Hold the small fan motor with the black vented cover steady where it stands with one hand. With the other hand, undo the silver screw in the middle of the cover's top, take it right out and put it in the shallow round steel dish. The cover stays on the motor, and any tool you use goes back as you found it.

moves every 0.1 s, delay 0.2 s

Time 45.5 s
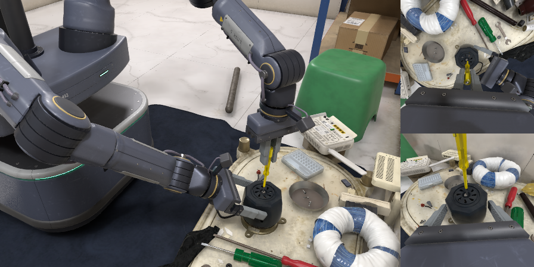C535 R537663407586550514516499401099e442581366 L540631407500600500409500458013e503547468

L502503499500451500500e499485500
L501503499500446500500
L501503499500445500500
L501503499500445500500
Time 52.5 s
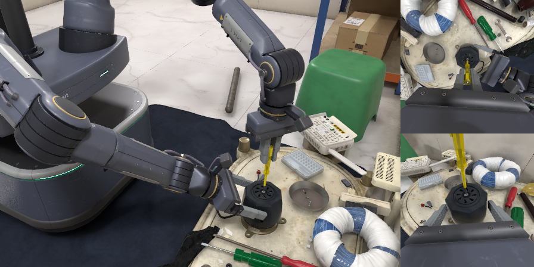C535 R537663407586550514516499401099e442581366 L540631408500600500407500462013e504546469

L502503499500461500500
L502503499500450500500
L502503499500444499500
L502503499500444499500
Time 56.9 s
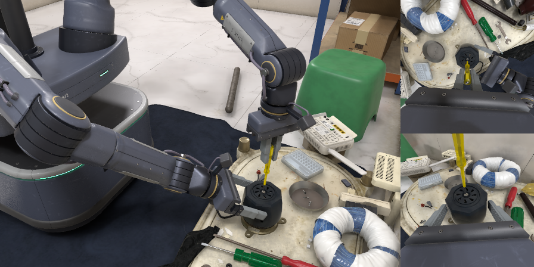C535 R537663407586550514516499401099e442581366 L540630407499600500409499458013e504547469

hold
hold
hold
L501503499500489500500
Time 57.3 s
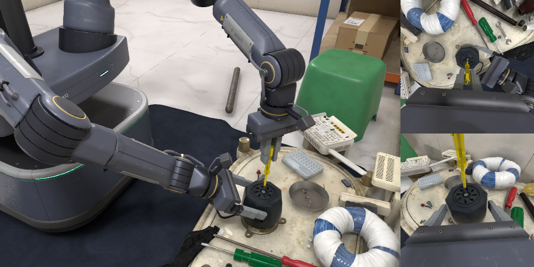C535 R537663407586550514516499401099e442581366 L540630407500600500409500458013e504547469

L502503499500475500500
L502503499500461500500
L502503499500451500500
L502503499500445500500e499485497
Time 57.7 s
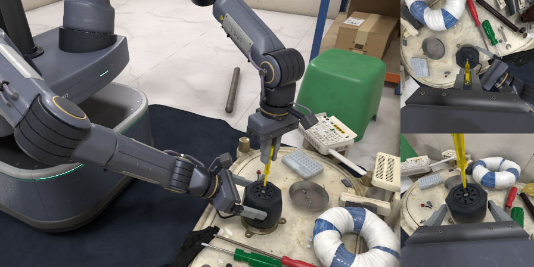C535 R537663407586550514516499401099e442581366 L540630407500600500418500443013e504546469

L502503499500445500500
L502503499500445500500
L502503499500444500500
L502503499501444500500
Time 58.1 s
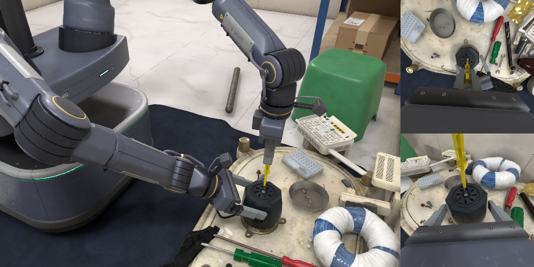C535 R537663407586550514516499401099e442581366 L540630407500600500479500402013e503544468

L502503499501444500500
L502503499501445499500
L502503500501444499500
L503504500500444499500e496482498
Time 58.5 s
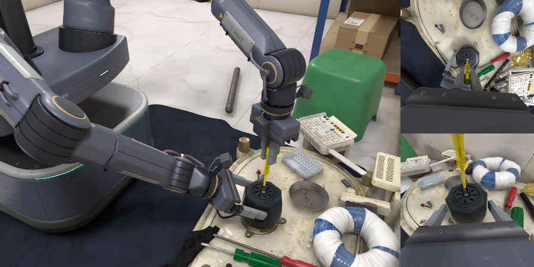C535 R537663407586550514516499401099e442581366 L540630407499600500558500418013e502543466

L503504500500445500500
L502504500501444500500
L502504500501448499500
L502504500501459499500
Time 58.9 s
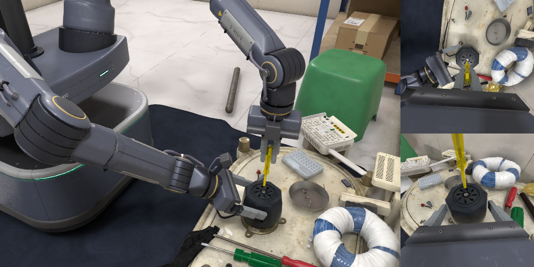C535 R537663407586550514516499401099e442581366 L540630407499600499599501487013e501541464

L502504500501471500500e493485491
L502502500501484500500e490481490
L502499500501501499500
L502497500501516499500
